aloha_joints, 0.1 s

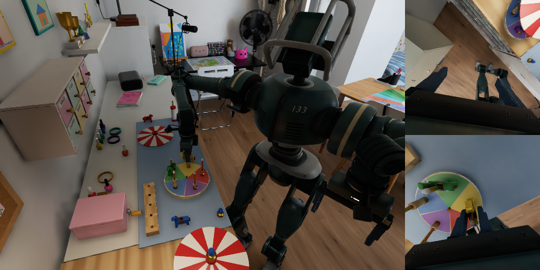R joints 83 78 -92 135 -98 84 -74, 313 -288 90, 0 0 -100, -75 -66 0, 24. L joints -16 120 30 122 -60 84 -138, 344 303 268, 0 0 -100, 0 -100 0, 110. Torso joints 418. Base. Camera 795 296 744, -57 -58 -58, -71 70 -1
[-0.280, 2.091, 0.531, 2.128, -1.041, 1.474, -2.400, 1.00, 1.442, 1.355, -1.612, 2.349, -1.710, 1.473, -1.294, 0.22, 0.418, 0.000, 0.000, 0.000]

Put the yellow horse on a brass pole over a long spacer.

[-0.279, 2.092, 0.531, 2.128, -1.040, 1.474, -2.400, 1.00, 1.441, 1.355, -1.613, 2.349, -1.712, 1.472, -1.294, 0.25, 0.418, 0.000, 0.000, 0.000]
